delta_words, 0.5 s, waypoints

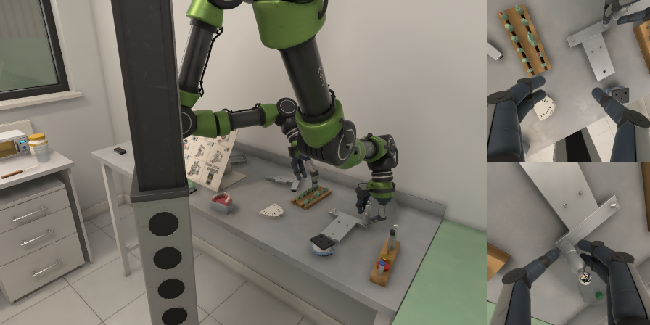R 410 589 889, -9 96 25, -30 -27 92, 27, tips 0 -23 145, 12 21 147, -12 21 147. L 214 488 944, 26 97 0, 31 -9 -94, 69, tips 0 44 145, 12 -43 147, -12 -43 147. Base. Camera 639, 0 41 91, 100 0 0

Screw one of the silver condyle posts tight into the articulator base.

R right 2 away 3 ccw 69 tipright 1 open 1t500500500i500501500m500500500 L right 0 open 1t500500500i500500499m500500499 B500500500
